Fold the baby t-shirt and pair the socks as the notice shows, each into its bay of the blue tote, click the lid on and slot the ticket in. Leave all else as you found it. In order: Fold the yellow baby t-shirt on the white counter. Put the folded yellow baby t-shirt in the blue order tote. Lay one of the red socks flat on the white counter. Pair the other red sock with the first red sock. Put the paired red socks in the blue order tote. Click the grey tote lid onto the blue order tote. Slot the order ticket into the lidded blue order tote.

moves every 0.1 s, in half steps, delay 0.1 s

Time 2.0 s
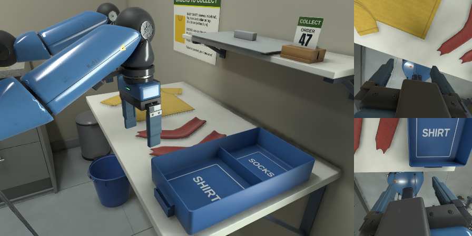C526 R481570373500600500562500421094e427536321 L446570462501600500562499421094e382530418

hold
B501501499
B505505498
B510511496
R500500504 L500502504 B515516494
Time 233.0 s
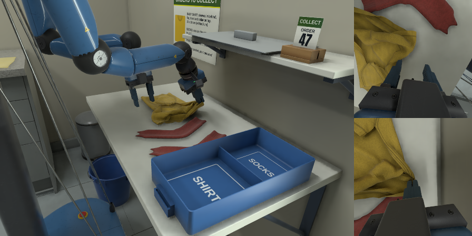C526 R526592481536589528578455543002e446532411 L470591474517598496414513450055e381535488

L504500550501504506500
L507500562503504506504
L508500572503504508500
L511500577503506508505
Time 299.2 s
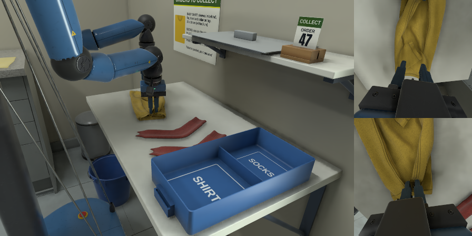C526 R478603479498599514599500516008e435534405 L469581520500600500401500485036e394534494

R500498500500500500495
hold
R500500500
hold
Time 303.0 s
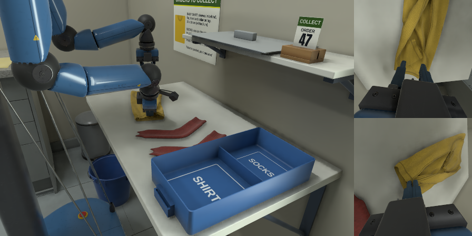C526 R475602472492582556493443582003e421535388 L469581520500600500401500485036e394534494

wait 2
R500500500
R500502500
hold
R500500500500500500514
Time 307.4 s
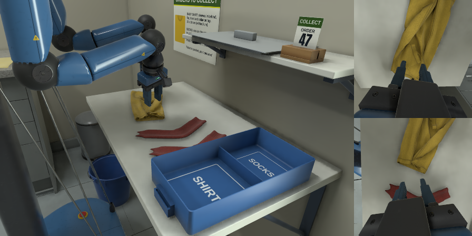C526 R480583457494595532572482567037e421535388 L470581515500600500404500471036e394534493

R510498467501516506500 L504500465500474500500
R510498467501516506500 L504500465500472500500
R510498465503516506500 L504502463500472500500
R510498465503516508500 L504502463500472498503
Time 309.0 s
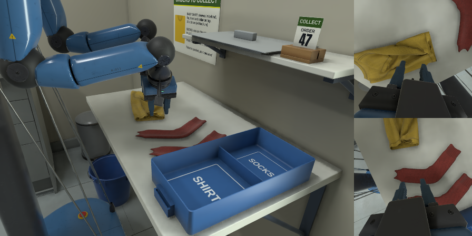C526 R487582432493591542598498520037e413534390 L473583485500600500467500406039e394534488

R502500496 L503508477500474500500
R500500496 L502512480500476500500
L502514480500478500500
R500500498 L502516482500478498500
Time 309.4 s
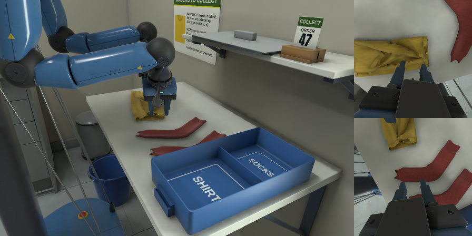C526 R487582431494590542599500516037e413534390 L474585480499600500487500401039e395534487

L500516484500478498500
R500500498 L500518486500480500500
R500500498 L501518488500482500500
L501516490500484500500
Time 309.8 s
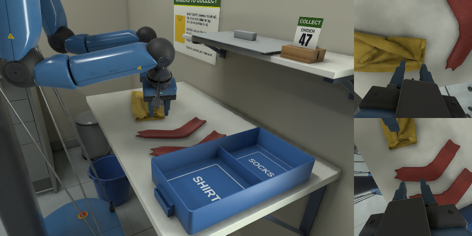C526 R487582431494590542599500516037e412534390 L474589476500600500503500400039e395534486

R500502500 L501514490498486500500
L501512492498486500500
L502508496
hold
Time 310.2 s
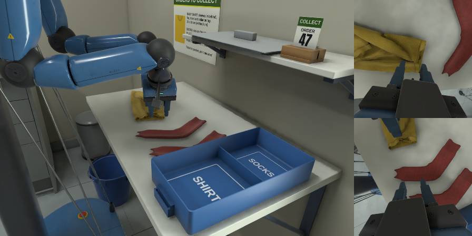C526 R487583431494590542599500516037e412534390 L474592474499600500515500401039e395533486

hold
hold
L511498529
L523496558
L526496566
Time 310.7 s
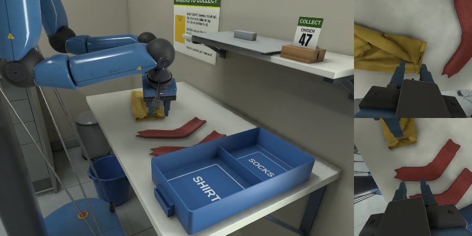C526 R487582431494590542599500516037e412534390 L475592476499600500516500401039e396533486

L523498562
L520498554
L515498547502500500497
L510498535
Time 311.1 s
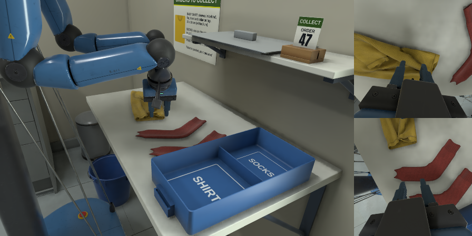C526 R487582431494591542599500516037e412534390 L481592490499600499516499401039e401532489

L505500528
L503506522
L500514516
L497522512
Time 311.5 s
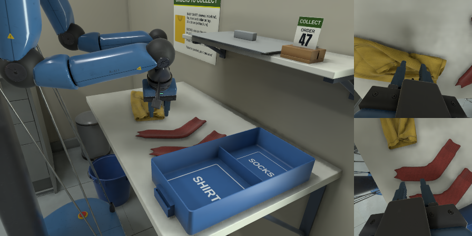C526 R487582431494590542599500516037e412534390 L482592496500600500516500401036e403532490

L497528510
L497528506
L498524504
L498520504
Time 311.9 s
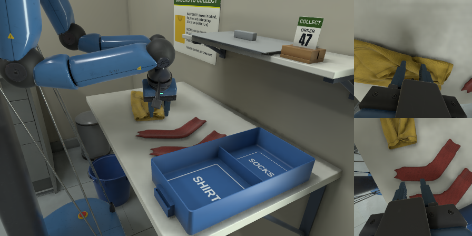C526 R487582431494591542599500516037e412534390 L482598498499600500516500401036e403532491

L498518502
L500516500
L498514498
L498512498
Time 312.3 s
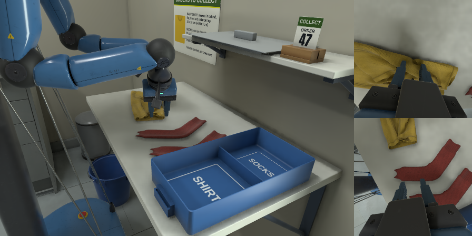C526 R487582431494591542599500516037e412534390 L482602499499600500516500401036e403531491

L496510498
L496508500
L498506500
L498504498
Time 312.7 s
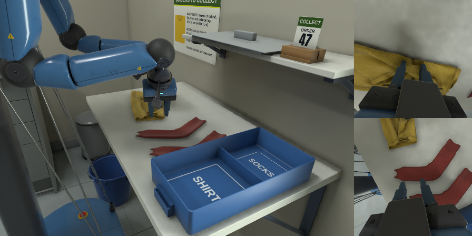C526 R487582431494590542599500516037e412534390 L481605499500600500516500401036e403532491

L498502498
hold
hold
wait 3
L498494500
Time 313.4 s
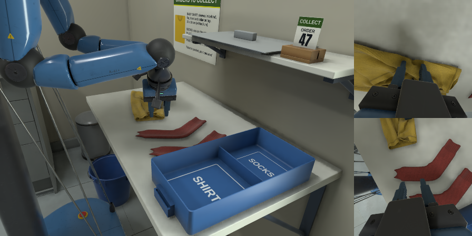C526 R487582431494590542599500516037e412534390 L481605499500600500516500401036e403532491

L498488500
L500484500
L500482498
L498482498
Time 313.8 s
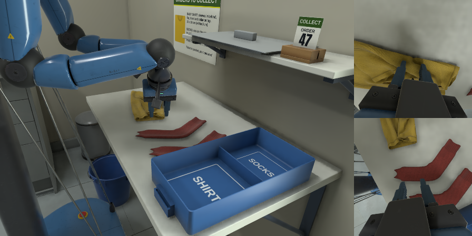C526 R487582431494590542599500516037e412534390 L481602499500600500516500401036e402532491

L498482496
L495482493
L494480485
L488480467
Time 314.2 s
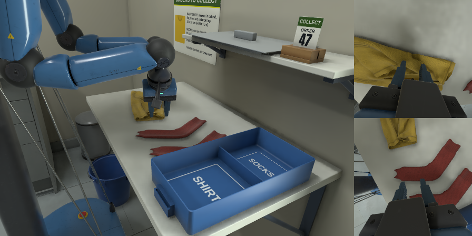C526 R487582431494590542599500516037e412534390 L480599497500600500516500401036e401532490

L482480452
L477484442
L479486440
L482490448
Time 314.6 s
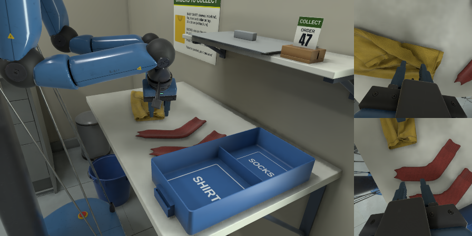C526 R487582431494590542599500516037e412534390 L476595486500600500516500401036e397533488

L487494459
L490500469
L491504477
L494504481
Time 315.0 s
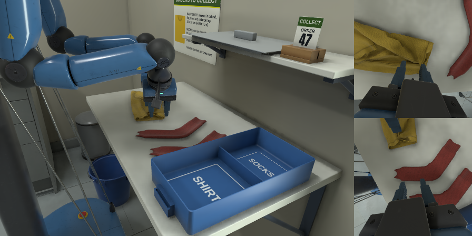C526 R487582431494591542599500516037e412534390 L473594478500600500516500401036e394534486

L496506484
L499506488
L499506490
hold
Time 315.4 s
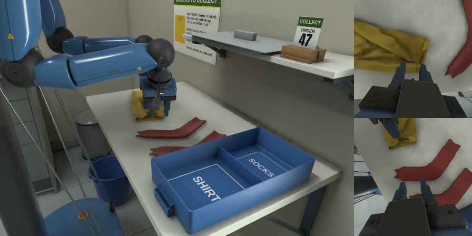C526 R487582431494590542599500516037e412534390 L472595475499600500516500401036e393534486

L500502500
hold
L500500500
hold
L498504498
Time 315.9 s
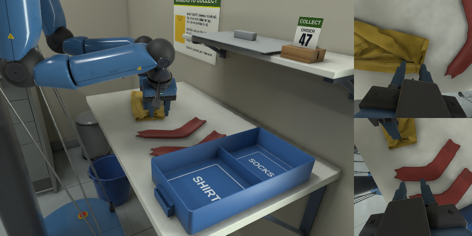C526 R487582431494591542599500516037e412534390 L472596474499600500516500401036e393534486

L498510498
L498514498
L498514498
L498516498
